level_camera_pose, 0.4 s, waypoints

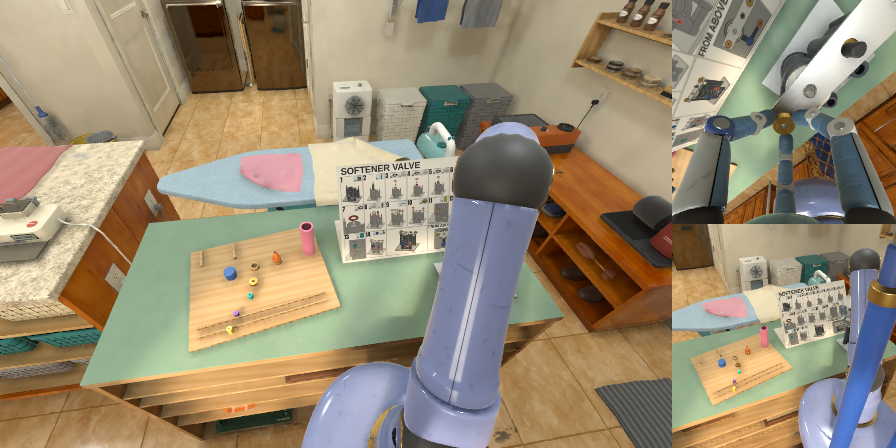R 335 589 501, 0 100 0, 31 0 -95, 25, tips 0 -20 144, 16 10 146, -18 13 145. Base. Camera 750, 0 72 69, 100 0 0
R584647375500600500531500405025t500500500i500500500m500500500 B500500500

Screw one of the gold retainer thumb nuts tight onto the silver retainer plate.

R583647375500600499594500466010t500502499i495494497
